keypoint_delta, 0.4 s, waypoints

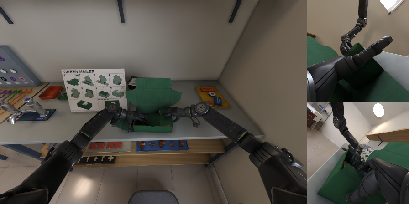R 94 530 377, -45 89 8, -87 -46 17, 62, tips 12 3 104, 17 77 105, 3 77 105, -10 77 102, -24 78 90. L -89 587 386, 45 89 0, -89 45 3, 62, tips 103 -15 37, 18 -89 104, 4 -90 105, -10 -90 102, -24 -87 86. Base. Head 0 45. Camera 594, 0 71 71, 100 0 0

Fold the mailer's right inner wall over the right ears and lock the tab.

R493502502512499499520516495t500505500i500495500m500500501r500495500l500491501 L499506499499503499506497499t500500500i500500500m500500500r500499500l501499500
